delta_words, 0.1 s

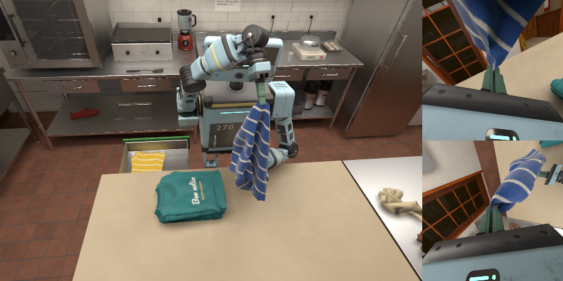R 183 472 730, 15 82 -55, -6 56 83, 4. L 242 1002 749, -16 3 -99, -81 57 14, 2. Base. Camera 2004, 2 67 75, 100 -3 0

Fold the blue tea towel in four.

R right 3 tipaway 0 close 2 L right 2 tipaway 0 open 1 B499515500
